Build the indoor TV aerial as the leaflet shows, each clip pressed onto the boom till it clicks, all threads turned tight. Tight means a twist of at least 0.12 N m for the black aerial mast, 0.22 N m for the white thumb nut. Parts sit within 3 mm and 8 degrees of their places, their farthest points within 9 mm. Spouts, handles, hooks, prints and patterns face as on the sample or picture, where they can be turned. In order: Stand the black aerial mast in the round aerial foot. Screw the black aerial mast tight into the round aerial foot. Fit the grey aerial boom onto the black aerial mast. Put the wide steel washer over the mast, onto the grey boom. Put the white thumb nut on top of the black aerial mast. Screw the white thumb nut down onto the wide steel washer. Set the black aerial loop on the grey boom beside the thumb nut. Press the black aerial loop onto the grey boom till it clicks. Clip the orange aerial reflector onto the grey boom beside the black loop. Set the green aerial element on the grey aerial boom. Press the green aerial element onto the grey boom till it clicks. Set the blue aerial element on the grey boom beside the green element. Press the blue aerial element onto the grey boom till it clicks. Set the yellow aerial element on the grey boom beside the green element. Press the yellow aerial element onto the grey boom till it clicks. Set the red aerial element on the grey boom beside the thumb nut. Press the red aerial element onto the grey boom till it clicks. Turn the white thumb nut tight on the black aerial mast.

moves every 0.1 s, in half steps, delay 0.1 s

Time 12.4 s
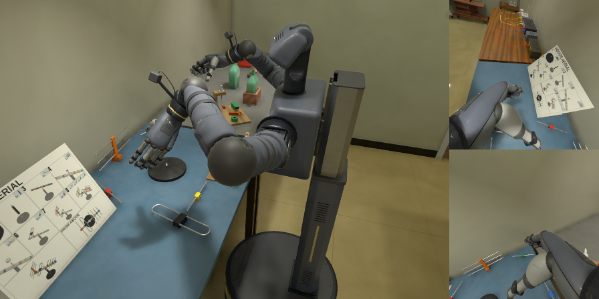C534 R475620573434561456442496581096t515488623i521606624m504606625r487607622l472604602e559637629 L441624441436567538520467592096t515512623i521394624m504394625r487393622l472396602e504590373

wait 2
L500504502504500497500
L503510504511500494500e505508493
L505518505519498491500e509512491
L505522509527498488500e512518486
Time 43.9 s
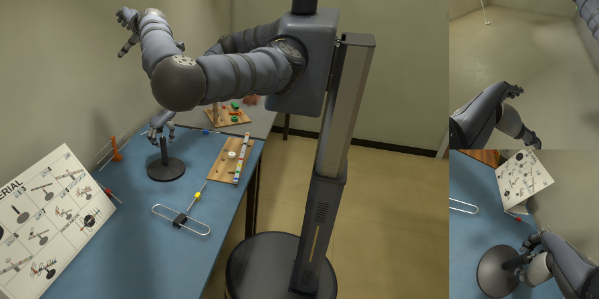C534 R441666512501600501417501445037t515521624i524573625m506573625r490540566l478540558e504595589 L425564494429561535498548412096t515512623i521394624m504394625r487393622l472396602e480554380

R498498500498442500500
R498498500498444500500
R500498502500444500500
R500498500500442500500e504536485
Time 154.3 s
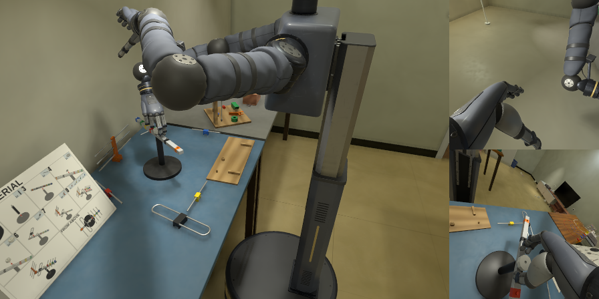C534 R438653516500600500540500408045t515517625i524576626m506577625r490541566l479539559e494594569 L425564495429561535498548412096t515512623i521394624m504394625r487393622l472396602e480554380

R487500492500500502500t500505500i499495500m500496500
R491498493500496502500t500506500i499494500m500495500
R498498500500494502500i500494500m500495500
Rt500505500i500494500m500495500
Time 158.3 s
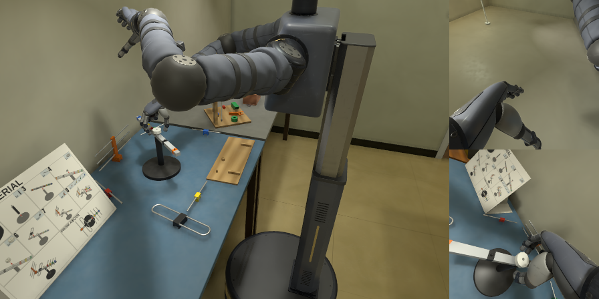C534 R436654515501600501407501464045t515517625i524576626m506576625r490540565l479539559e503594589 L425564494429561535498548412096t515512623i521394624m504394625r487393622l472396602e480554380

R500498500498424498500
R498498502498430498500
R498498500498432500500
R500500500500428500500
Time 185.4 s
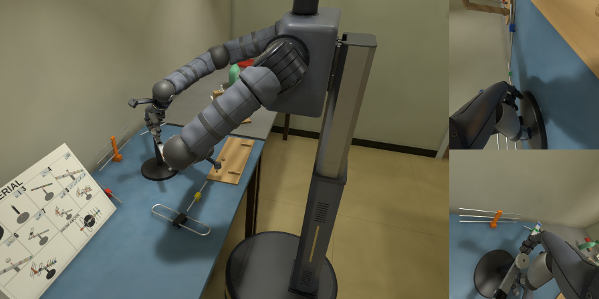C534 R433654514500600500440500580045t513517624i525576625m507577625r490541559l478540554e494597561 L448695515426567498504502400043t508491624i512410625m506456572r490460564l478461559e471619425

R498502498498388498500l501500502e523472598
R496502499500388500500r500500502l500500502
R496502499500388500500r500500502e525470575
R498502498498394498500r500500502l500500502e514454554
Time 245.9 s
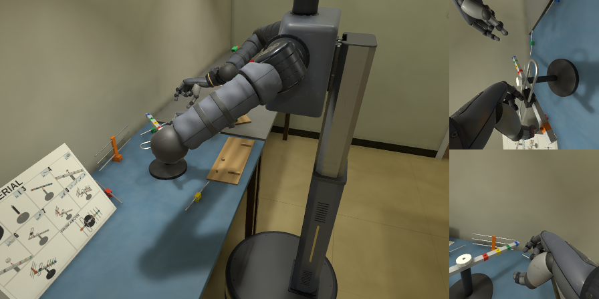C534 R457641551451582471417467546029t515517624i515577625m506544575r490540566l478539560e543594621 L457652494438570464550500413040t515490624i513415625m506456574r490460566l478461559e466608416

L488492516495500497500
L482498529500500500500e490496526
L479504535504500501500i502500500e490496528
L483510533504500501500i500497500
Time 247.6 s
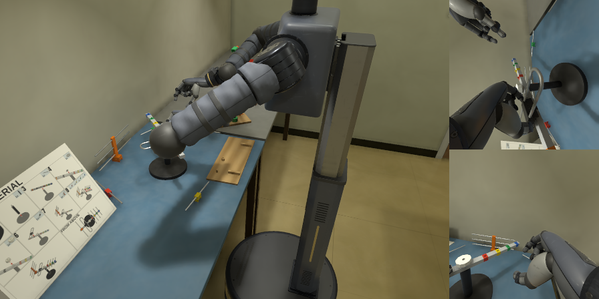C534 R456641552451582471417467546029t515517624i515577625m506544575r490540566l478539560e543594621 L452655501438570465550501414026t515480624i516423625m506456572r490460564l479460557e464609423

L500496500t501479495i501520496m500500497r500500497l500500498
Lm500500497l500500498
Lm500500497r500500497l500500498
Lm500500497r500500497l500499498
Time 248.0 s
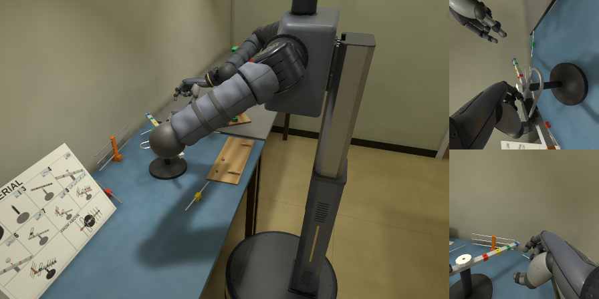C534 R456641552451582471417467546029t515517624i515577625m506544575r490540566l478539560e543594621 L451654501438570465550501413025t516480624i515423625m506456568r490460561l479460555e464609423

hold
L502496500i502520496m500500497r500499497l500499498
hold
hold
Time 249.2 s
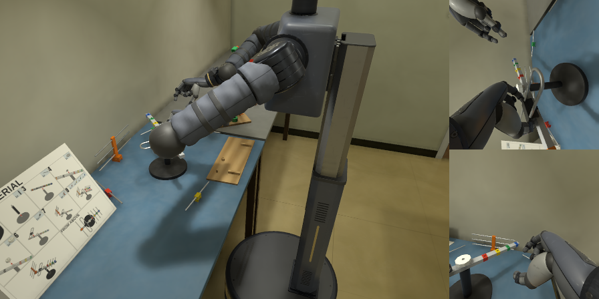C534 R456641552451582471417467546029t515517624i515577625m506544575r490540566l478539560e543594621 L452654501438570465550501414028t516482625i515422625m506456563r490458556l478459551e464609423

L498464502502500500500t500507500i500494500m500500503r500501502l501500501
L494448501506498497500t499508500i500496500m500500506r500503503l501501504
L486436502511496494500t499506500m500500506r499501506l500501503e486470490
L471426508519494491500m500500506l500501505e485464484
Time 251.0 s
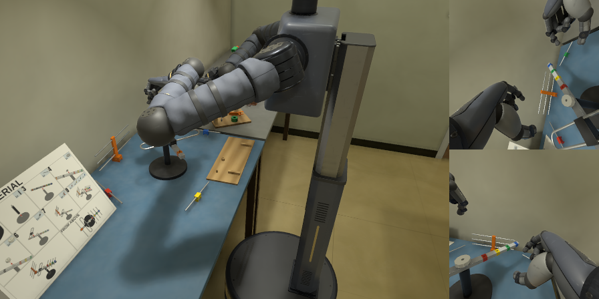C534 R456641552451582471417467546029t515517624i515577625m506544575r490540566l478539560e543594621 L438625506450585482559518421039t515490625i515416625m506456574r490460566l478461560e460596417

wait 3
Lt500501500i500499500m500500501
Lt500505501i502493501m499499512
Lt500513500i505486500m498486535
Lt500518499i506484500m499463547
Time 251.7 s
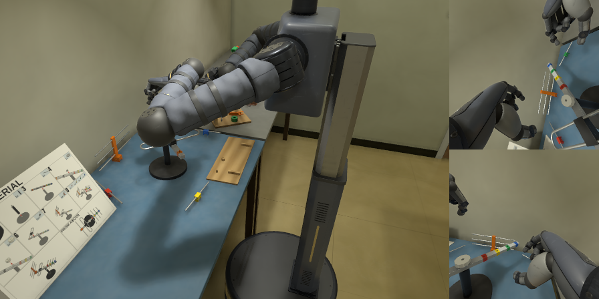C534 R456641552451582471417467546029t515517624i515577625m506544575r490540566l478539560e543594621 L438625506450585482559518421041t515491625i516414626m506457577r490460566l478461560e460596417

Lt500517498i506485498m501443538
Li504491498m502457518
Lm502472502
Lm501487499
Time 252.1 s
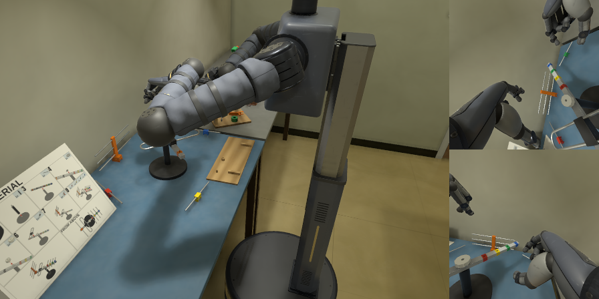C534 R456641552451582471417467546029t515517624i515577625m506544575r490540566l478539560e543594621 L438625506450585482559518421094t515511623i523397625m506406626r490460566l478461560e460596417

hold
Lm500496500
hold
hold
L477512508t500487501i501506500m500509500
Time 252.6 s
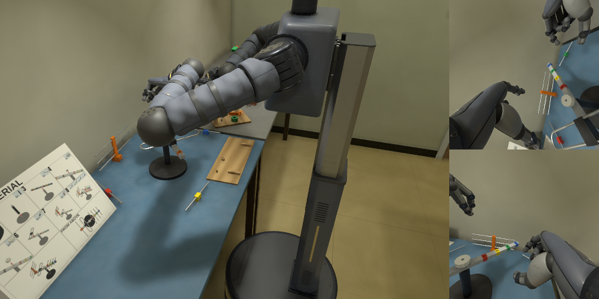C534 R456641552451582471417467546029t515517624i515577625m506544575r490540566l478539560e543594621 L438625506450585482559518421096t515512623i523398626m507394625r490460566l478461560e460596417

L454524517502498498500t500484501i501510500m500512500
L442528521509496493500t500485501m500512500
L442526519516492487500t500488500i500509499m500512500
L446524514522488483500t500487500i500511500m500512500
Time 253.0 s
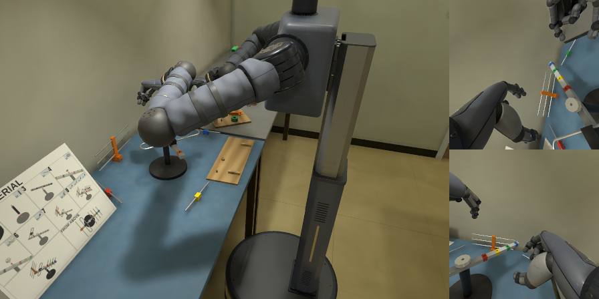C534 R457641552451582471417467546029t515517624i515577625m506544575r490540566l478539560e543594621 L430629509452586483560518422077t515497624i524407626m507404625r490460566l478461560e460598418

L451520513525486478500t500487500i500511500m500512500e502506500
L455520511525486478500t500488500i500512500m500512500
L455524511525486480500t500490500i500512500m500512500
L455528511525486480500t500491500i500512500m500512500
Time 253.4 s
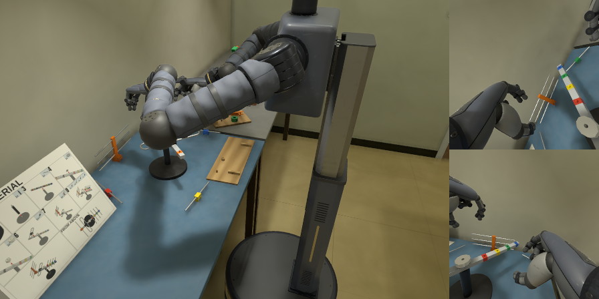C534 R457641551451582471417467546029t515517624i515577625m506544575r490540566l478539560e543594621 L420634513467594495570521432049t515483624i524420626m507419625r490460566l478461560e461599418

L455528511525486478500t500499500i500502500m500501500
L457528512525486478500t501492498i499504499m500504499r500500498l501500498
L459530512525486480500t500500499i500502500m500501500r500500501l501500500
L459532510525486480500t500493498i499506499m500506499r500500499l500500499
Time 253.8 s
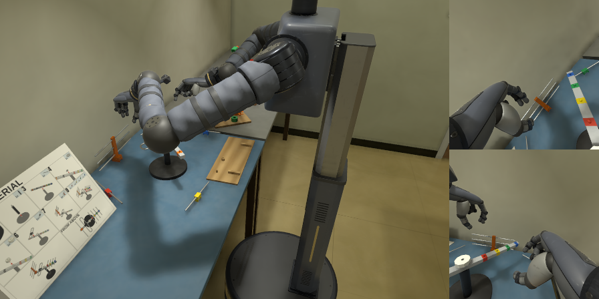C534 R456641552451582471417467546029t515517624i515577625m506544575r490540566l478539560e543594621 L411641516483598510580520444034t515476624i524428625m507427625r490460565l479461559e462603420

L459532510525486478500t500501501i500501500m500502500r500500501l500500501
L457532512525486478500t500497500i500501500m500502500
L457532512525486480500t501491498i500504499m500504499r500500498l500499498
L459530512525486480500t500499500i500501500m500501500r500500501l500499500
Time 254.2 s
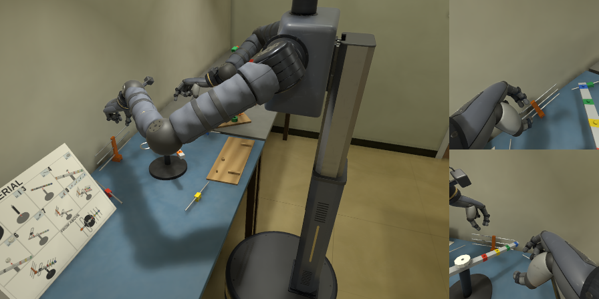C534 R457641552451582471417467546029t515517624i515577625m506544575r490540566l478539560e543594621 L402648519497596527589515456026t515473624i523432625m507431625r490460566l479461559e463607423

L457530512525484480500t500504501i500499500r500500501l500500501e498506529
L457530512525484478500m500498501l500500501
L459528512523486480500l500501501
L463528510522488483500
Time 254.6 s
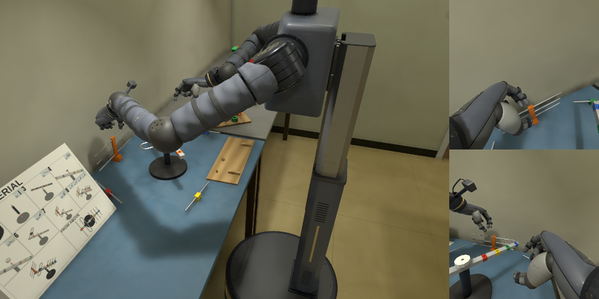C534 R456641552451582471417467546029t515517624i515577625m506544575r490540566l478539560e543594621 L393654523508589545595507469025t515473624i523433625m507432625r490460566l479461559e463609430

L467528509518490485500
L467524509511494490500
L471522510
L481512507
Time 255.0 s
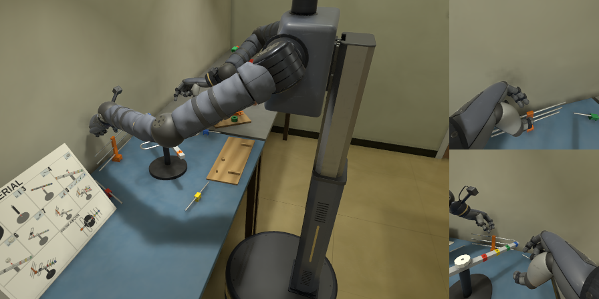C534 R456641552451582471417467546029t515517624i515577625m506544575r490540566l478539560e543594621 L386660525514581557597500476027t515474624i523432625m507432625r490460566l478461560e462610439

hold
L500500500
hold
L502504500
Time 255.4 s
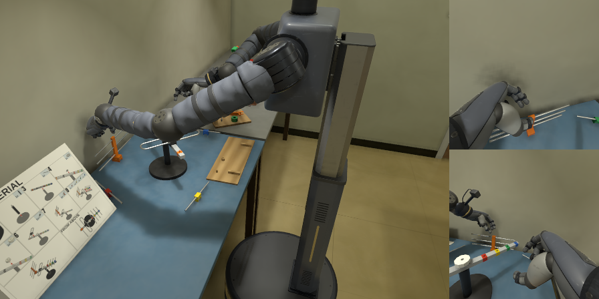C534 R456641552451582471417467546029t515517624i515577625m506544575r490540566l478539560e543594621 L383662526514581557597500476027t515474624i523432625m507432625r490460566l478461560e462610443

L503520506
L504538514
L504542516
L504538514t500496500i500503500m500504500
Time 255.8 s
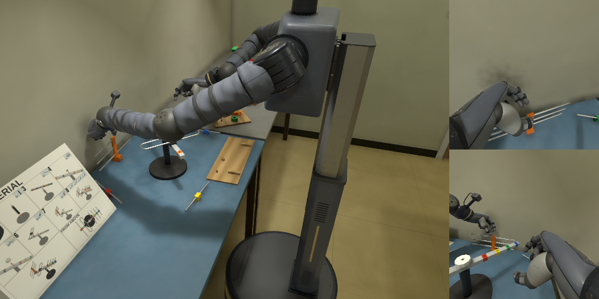C534 R456641551451582471417467546029t515517624i515577625m506544575r490540566l478539560e543594621 L384666527514581557597500476027t515474624i523432625m507432625r490460566l478461560e463611446

L501532510t500495500m500505500
L501526506i500504500
L501514504t500496500i500504500m500505500
Lt500497500m500505500
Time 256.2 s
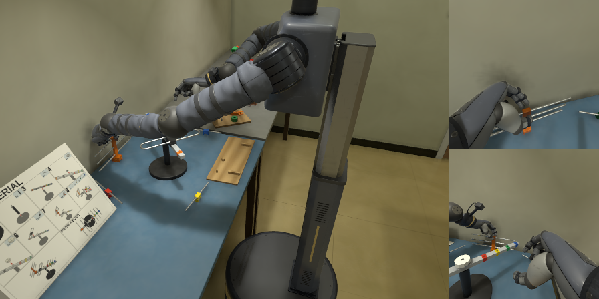C534 R456641552451582471417467546029t515517624i515577625m506544575r490540566l478539560e543594621 L385673530514581557597500476019t515470624i523435625m507436625r490460566l478461560e465612453

Lt500497500i500504500m500505500
Lt499496500i500504500m500505500
Lt499496500i500504500m500505500
Lt500496500i500504500m500505500
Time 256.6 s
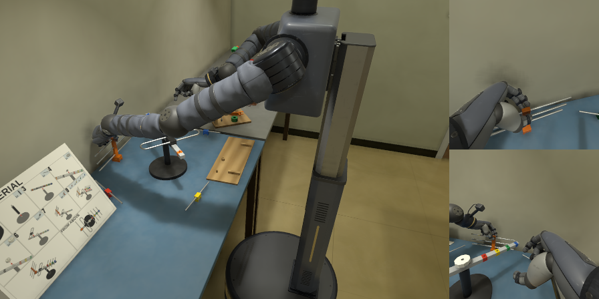C534 R456641552451582471417467546029t515517624i515577625m506544575r490540566l478539560e543594621 L385674530514581557597500476011t515467624i523440625m507442625r490460566l478461560e465612454

Lt500501500i500504500m499500500
Li500504500m500500499
Lt500498499i500501500m500502499
Lt501490497i500501499m500505498r500500499l501500499
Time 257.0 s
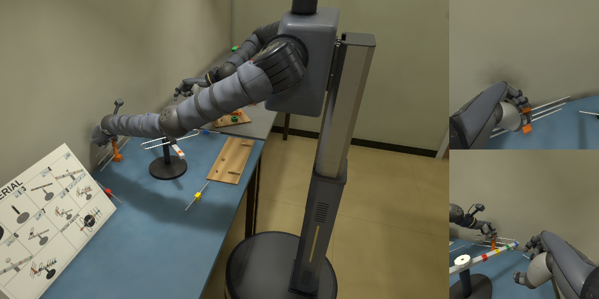C534 R457641552451582471417467546029t515517624i515577625m506544575r490540566l478539560e543594621 L385673530514581557597500476009t515467625i524444625m506443626r490460566l478461560e465612454

Lt501483495i499504498m499508497r500500497l501500497
Lt502480493i498507497m499509496
R500500498t500504500i500496500 L502496500t501482494r500500497l501500497
R496498484495502495500t500505500i500495500 L502480498r500500497l501500497
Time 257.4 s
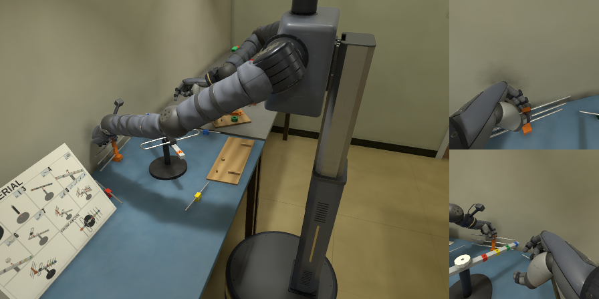C534 R456641552451582471417467546029t515517624i515577625m506544575r490540566l478539560e543594621 L385673530514581557597500476005t515464624i524444625m506444625r490460564l479461558e465612454

R491498469490502489500i500495500 L501460496i499508497m499509496r500500497
R489498465490502487500t500504500i500495500 L512440484r500500497l500500498
R490498471492502489500t500504500i500496500 L526428468r500500497l500500498e490490406
R495498482t500500499i500499500 L536422456502506500500e495486398
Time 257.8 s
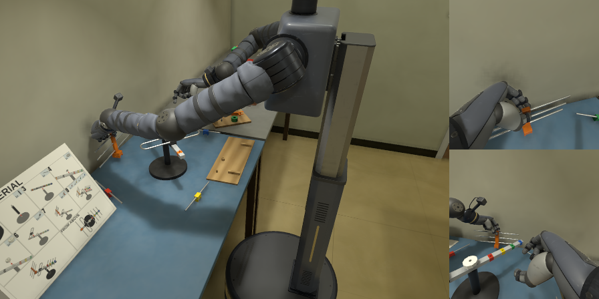C534 R455641547456583467416475548021t515521624i515572625m507544575r490540566l478539560e538594619 L386666529514581557597500476005t515464624i523444625m506445625r491460561l480461555e463612445

R501498492500502498500t500506499i500494499m500500499l500500499 L544418453502512500500r500499497l500499498e498482405
Rt500502500i500499500m499500500l501500500 L547418452500520500500
Rt500506500i500494499m500500499l501500499 L547418452500526498500
Rt501512498i502488497m500500497r500500497l501501498 L550422454500528498500
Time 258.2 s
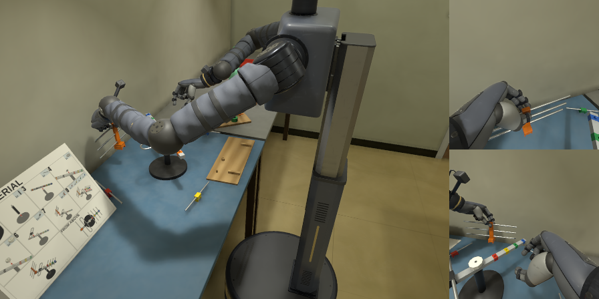C534 R455641544458584466416478550014t515526624i515567625m506544574r490540566l478539559e535595618 L394649519518581556595501469005t515464624i523444625m505445625r491459557l479460552e463608425

Rt500499500i500501500m500500501r500500501l500500501 L552422454500530500500t501484494m500510495r499499499l500499499
R500500500m500500501r500500501l500500501 L558426455500530500500
L562428456502528500500
L571436459500528500500
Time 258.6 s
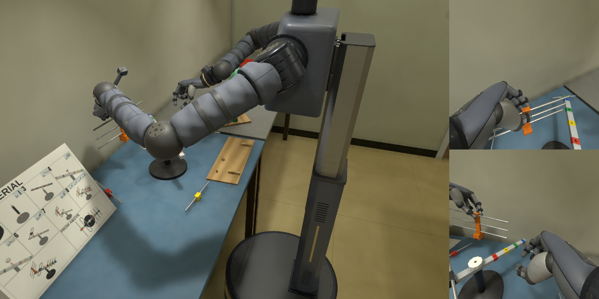C534 R454641544458584466416478550010t515529624i516565625m506543574r490540566l479539559e535595618 L406633509528582550587500450005t515464624i524444625m506445625r490459557l479459551e465602411

L579446462500530500500r500498499l500499500e518474447
L585460463500530498500e522476446
L589472462502530498500
L594488464502530500500
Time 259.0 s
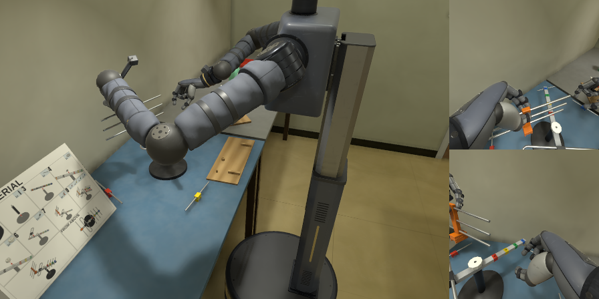C534 R454641544458584466416478550015t515525624i515568625m506544574r490540566l479539560e535595618 L423622500538582543575500434005t515464624i524444625m506445625r490457556l478458551e469597399

L596500465500528500500
L594512466500528498500
L590520466500528498500
L578526468500522500500
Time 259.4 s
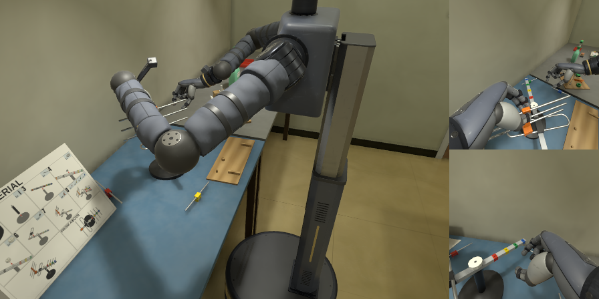C534 R454641544458584466416478550015t515525624i515568625m506544574r490540566l479539560e535595618 L443622492546582535560500420005t515464624i524444625m506445625r490457556l478458551e477595388

L564526470502514500500
L549524475
L536520481
L519512489
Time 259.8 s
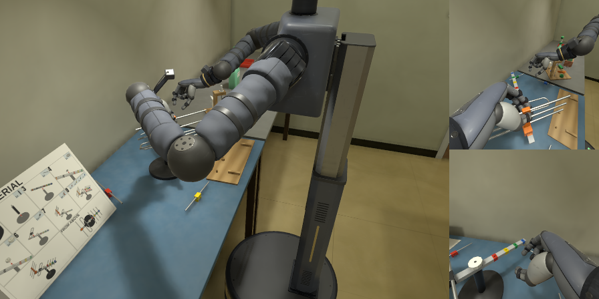C534 R454641544458584466416478550015t515525624i515568625m506544574r490540566l479539560e535595618 L458627485549582530551501414005t515464624i524444625m506445625r490457556l478458551e484593380

L506504497
hold
hold
hold
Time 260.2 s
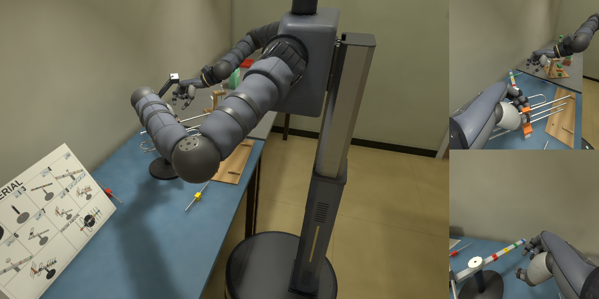C534 R454641544458584466416478550015t515525624i515568625m506544574r490540566l479539560e535595618 L460629484549582530551501414005t515464624i524444625m506445625r490457556l478458551e486593378

L500504500502504502500
L500508500505506503500
L500508500505504503500
L500508498504504501500
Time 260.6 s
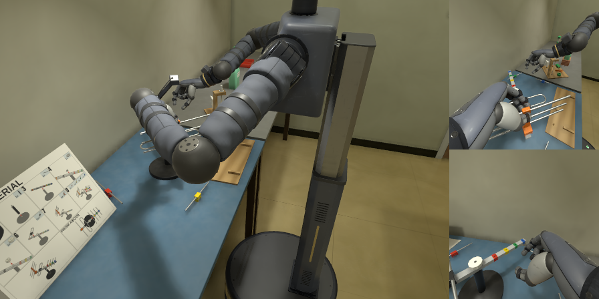C534 R454641544458584466416478550015t515525624i515568625m506544574r490540566l479539560e535595618 L460630484549582530549503413005t515464624i524444625m506445625r490457556l478458551e486593378

L500508498
L500508500
L500510500
L500510500
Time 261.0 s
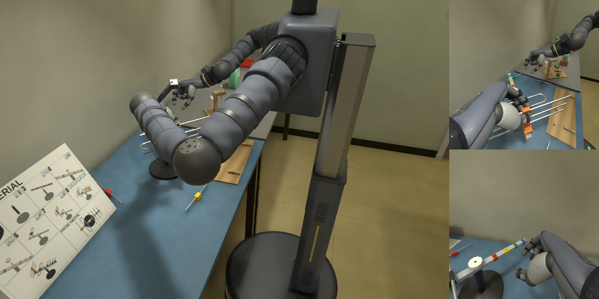C534 R454641544458584466416478550015t515525624i515568625m506544574r490540566l479539560e535595618 L460632484549581531548505412005t515464624i524444625m506445625r490457556l478458551e487594378

L502506500t500484495
hold
L500500500
hold
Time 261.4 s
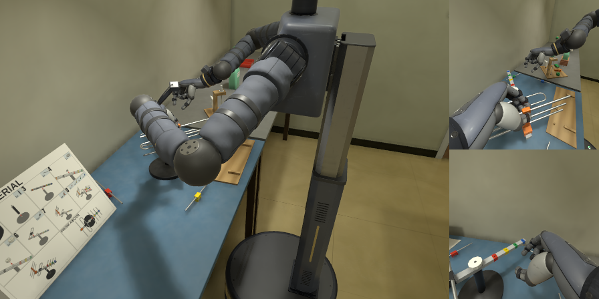C534 R454641544458584466416478550015t515525624i515568625m506544574r490540566l479539560e535595618 L460633484549581531547505412005t515464624i523444625m506445625r490457556l478458551e487595378

R500500498498500498500 Lt501480492i498510496m499512493
R493502481495502493500 Lt503468484i497516493m499518489r500500501
R486504462492504485500e456500476 Lt504462480i496519491m499521487
R482506444487506480500e440500464 Lt504462480
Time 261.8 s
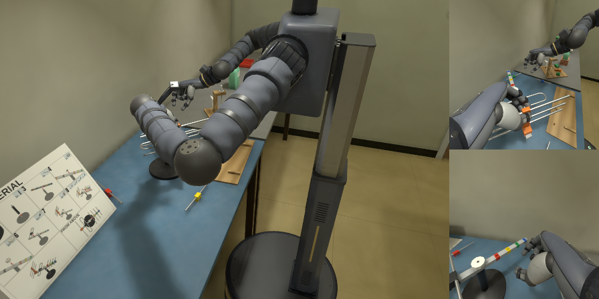C534 R454641542460585464416482551015t515525624i515568625m506544574r490540566l479539560e534595617 L460633484549581531548504412004t515463624i524444625m505445625r490457556l478458551e487595378

R478508435484508474500e435502455 Lr500500499
R475508431484508472500e436506449 Lt504462479
R478508433484506474500e442506448 Lm499521487
R481508440485506478500e453506454
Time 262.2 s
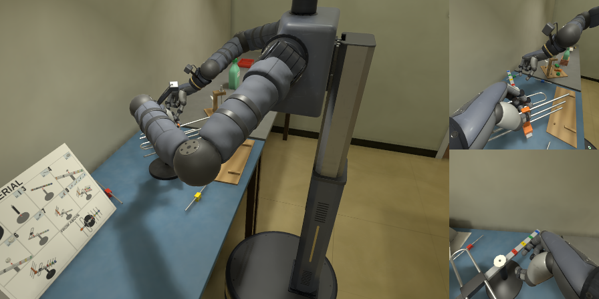C534 R449643527474586456418504556015t515525624i515568625m506544574r490540566l479539560e520596608 L460633484549581531547504412002t515463624i529446624m505445625r490457556l478458551e487595378

R482508448487506480500
R486504460489504483500 Lt506463480i491518491
R489506469492504487500
R494514485
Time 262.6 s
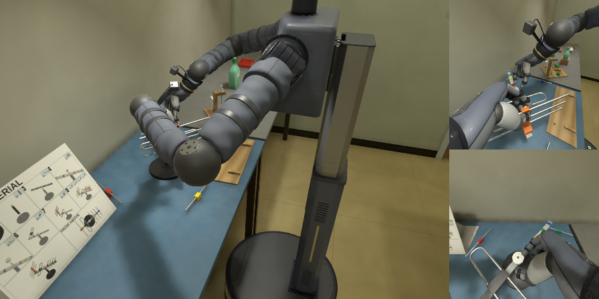C534 R446645517485585449421521558015t515525624i515568625m506544574r490540566l479539560e512597599 L460633484549581531547505412003t514463624i525445625m506445625r490457556l478458551e487595379

R495522495 L502502502
R498526500 L500508500
R498524500 L498516498498500500500
R498520500 L498522498
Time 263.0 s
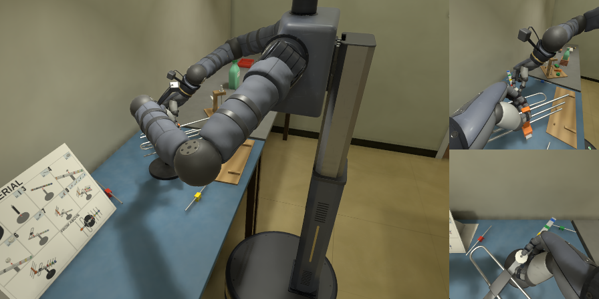C534 R445649515485584448422523559015t515525624i516567625m506544574r490540566l479539560e511600596 L460634484549581531547505412003t515463624i520444625m506445625r490457556l478458551e487595379

R498524500 L497528496
R498528498i499503501 L495534497496500499500t505462478i500519491m498519489
R500532498i498505502 L495540497
R502532498i497507502 L495536497
